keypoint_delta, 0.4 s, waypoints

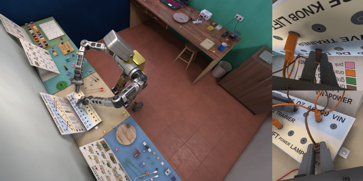R -518 1181 592, -12 68 -73, -99 0 16, 11. L -482 1182 449, -75 67 3, -6 -1 -100, 11. Base. Camera 1245, 7 88 47, 100 -8 0

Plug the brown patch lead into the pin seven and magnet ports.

R498504493491511512513511508 L500499500501500511500500489 B500500500
